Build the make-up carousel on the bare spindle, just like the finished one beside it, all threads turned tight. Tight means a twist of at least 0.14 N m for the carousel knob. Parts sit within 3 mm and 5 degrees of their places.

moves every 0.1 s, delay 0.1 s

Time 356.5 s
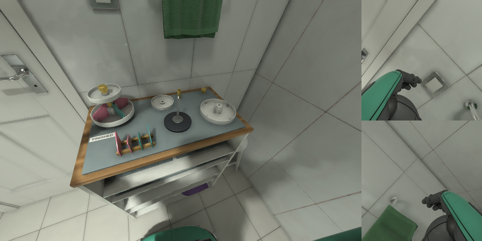C544 R546486347448517584585500553096t515488623i521606624m504606625r487607622l472604602e616528275 L447488349544520588590491457096t515512623i521394624m504394625r487393622l472396602e397539269

hold
R500497499 L500496499e504502502
R501490498e498495501 L500489498e512504506
R501482497501500500500e498489500 L501481497501500500500e518501507
R501476497e497484500 L501476497e522496506
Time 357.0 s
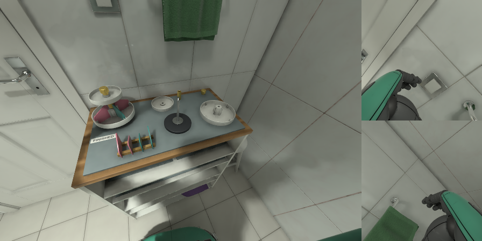C544 R546486347448517584585500553096t515488623i521606624m504606625r487607622l472604602e615529277 L446488349544519588590491457096t515512623i521394624m504394625r487393622l472396602e401543272

R500471498e496479500 L501471498e523491505
R500473499e496478499 L500473499e521488503
R499478500e498479498 L499478500e517488500
R499480501e499480496 L499480501e514487498
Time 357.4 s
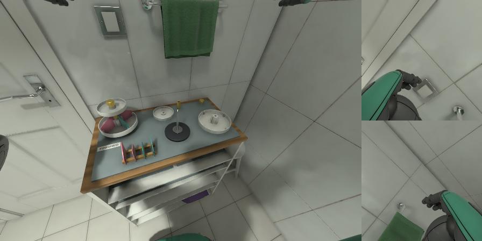C541 R545486352448516584585500553096t515488623i521606624m504606625r487607622l472604602e613531282 L445488354544519588590492457096t515512623i521394624m504394625r487393622l472396602e409549278

R500478501e499479496 L500478501e515486498
R500478500e499478496 L500479500e515485498
R500479500e499479497 L500479500e515486498
R500480501e499480497 L500480501e515486498
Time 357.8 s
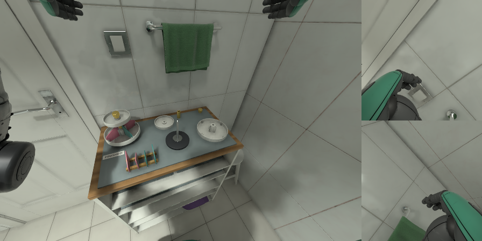C539 R544488356447516584585500553096t515488623i521606624m504606625r487607622l472604602e611533285 L444490358543519588590492457096t515512623i521394624m504394625r487393622l472396602e414554282

R500479501e498479497 L500479502e518486499
R500480501e499479497 L500480502e521487500
R500484501499500500500e499481497 L499484501e522491499
R500491502e500487497 L499492501e522497498
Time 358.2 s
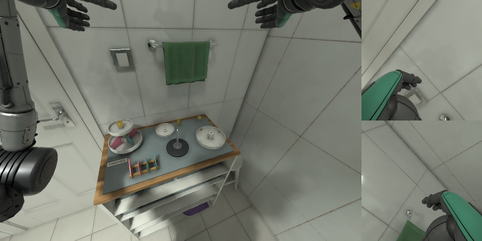C537 R544490360447517583585500553096t515488623i521606624m504606625r487607622l472604602e610535287 L444492362544519588590492457096t515512623i521394624m504394625r487393622l472396602e421559285

R499497502 L500498501e518501500
Le510502501
L500501501499500500500
R500498500
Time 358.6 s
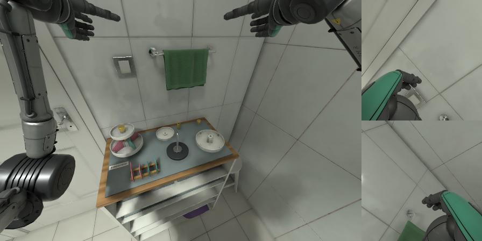C536 R543493362447517583585500553096t515488623i521606624m504606625r487607622l472604602e610537288 L444495363543520588590491457096t515512623i521394624m504394625r487393622l472396602e426563285

hold
L500498499 B501498501
B503490505
B507476512
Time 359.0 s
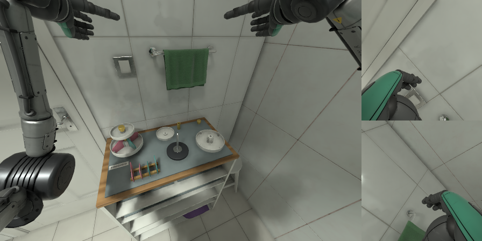C536 R543492362447517583585500553096t515488623i521606624m504606625r487607622l472604602e611537288 L444494363544520588590491457096t515512623i521394624m504394625r487393622l472396602e427562286

B511462519
B516451524
B518444527
B520440530
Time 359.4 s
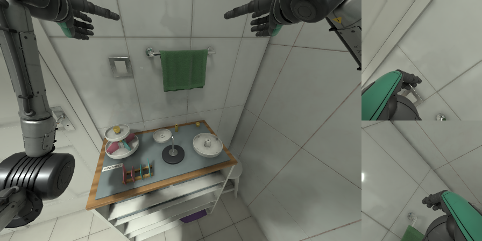C536 R543492362448517583585500553096t515488623i521606624m504606625r487607622l472604602e610537288 L444494363544520588590491457096t515512623i521394624m504394625r487393622l472396602e426562286

B519440530
B518444529
B516452525
B512462519
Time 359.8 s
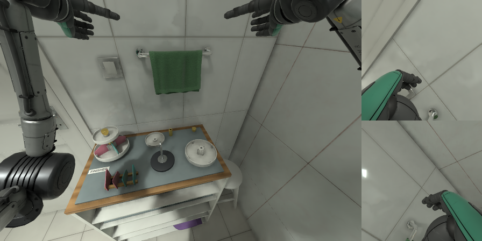C536 R543493362447517583585501553096t515488623i521606624m504606625r487607622l472604602e609537287 L444494363543520588590491457096t515512623i521394624m504394625r487393622l472396602e425562285

B508475512
hold
hold
hold
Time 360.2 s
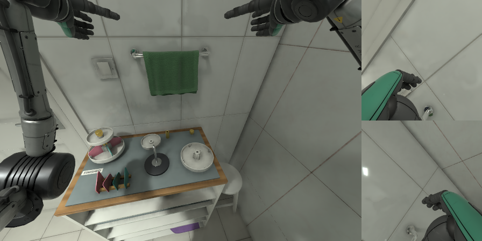C536 R544493362447517583585501553096t515488623i521606624m504606625r487607622l472604602e609536287 L444494363543520588590491457096t515512623i521394624m504394625r487393622l472396602e425562285

hold
hold
L505500502500500500500
hold
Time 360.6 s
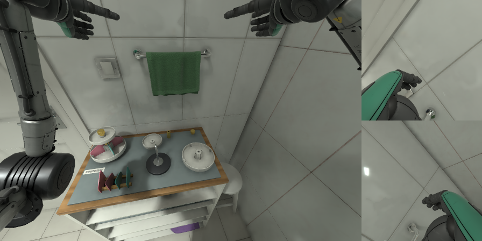C536 R543492362447517583585500553096t515488623i521606624m504606625r487607622l472604602e610537287 L444494363544520588590491457096t515512623i521394624m504394625r487393622l472396602e426562285

hold
hold
hold
hold
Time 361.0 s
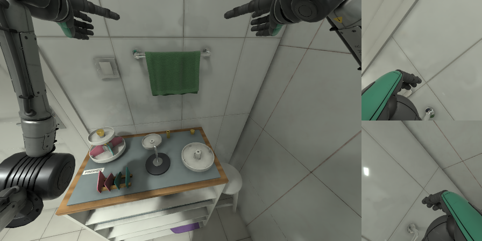C536 R543492362447517583585500553096t515488623i521606624m504606625r487607622l472604602e610537288 L443494363544520588590491457096t515512623i521394624m504394625r487393622l472396602e426562286

hold
Ri501500500r500492501l500499501
Ri502500500m501500500r500462496l502480507
Rm502500500r502437471l505448498
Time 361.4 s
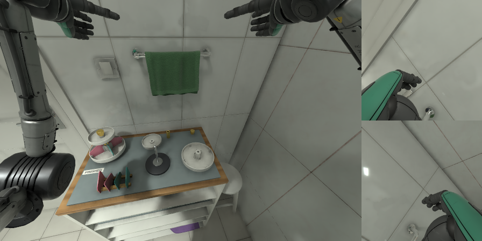C536 R543492362447517583585500553096t515488623i522605624m504606625r487592623l472599605e610537288 L444494363544520588590491457096t515512623i521394624m504394625r487393622l472396602e426562285

Ri502500500m502500500r502447450l507438471
Rr502475452l505460452
Rr501496474l502487464
Rl500500483
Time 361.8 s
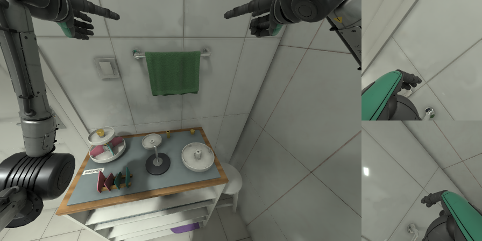C536 R543492362447517583585500553096t515488623i524605624m506606625r490540569l479538565e610537288 L444494363544520588590491457096t515512623i521394624m504394625r487393622l472396602e426562286

Rr500500498
Rr500500498l500501497
Li501500500r500508501l500501501
Li502500500m501500500r500538496l502520507
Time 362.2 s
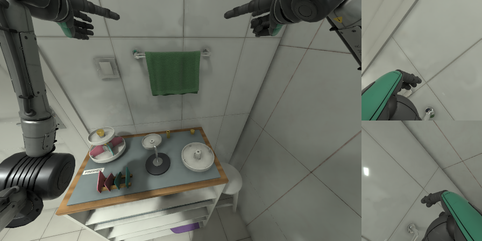C536 R543492362447517583585500553096t515488623i524605624m506606625r490540566l478539560e610537288 L444494363544520588590491457096t515512623i521394624m504394625r487395622l472396602e426562286

Lm502500500r502563471l505552498
Li502500500r502553450l507562471
Lr502525452l505540452
Lr501504474l502513464
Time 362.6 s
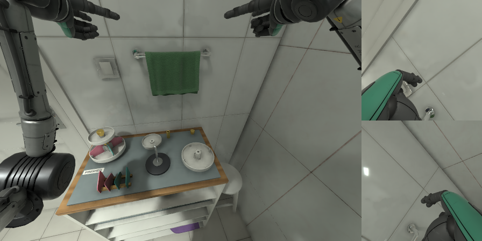C536 R543492362447517583585500553096t515488623i524605624m506606625r490540566l478539560e610537288 L444494363544520588590491457096t515512623i524395624m506394625r489460576l479462578e426562286

Ll500500483
Lr500500498
Re502498498 Lr500500498l500499497
Re505491494 Ll501499499
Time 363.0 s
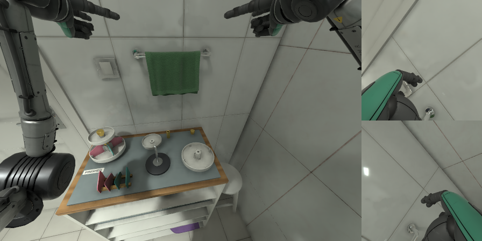C536 R543492362447517583585500553096t515488623i524605624m506606625r490540566l478539560e610536287 L444494363544520588590491457096t515512623i524395624m506394625r490460567l478462561e426562285

Re507487491 Ll501499499
Re507488491
R498500499500499500500t500502500i500496501m500498500e506488492 L500501499t500498500i500504501m500502500
R482513501495491508500t500507501i500490501m500493500e503495495 L498520492498507504500t500493501i500510501m500507500e479514488
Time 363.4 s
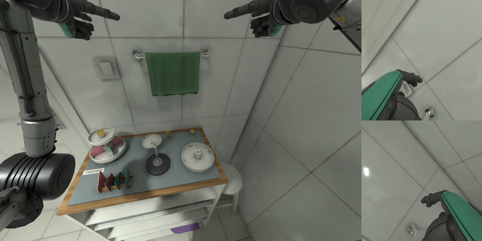C536 R543493362447517583584500554096t515488623i524604625m506606625r490540566l478539560e613531284 L444495363544520588590491457096t515512623i524396625m506394625r490460566l479461560e426563285

R461528503489481517500t500512501i500486501m500488500e500505500 L496542484496515510500t500488501i500514501m500512500e466530473
R446538501483475525500t500514501i500488500m500488500e499511503 L493556478495520513500t500485501i500512500m500512500e466541462
R442539495480474530500t500512500i500490500m500488500 L493560476495522513500t500488500i500511500m500512500e474543457
R446536487477475534500t500504500i500496500m500495500 L495560476494523514500t500488500i500511500m500512500
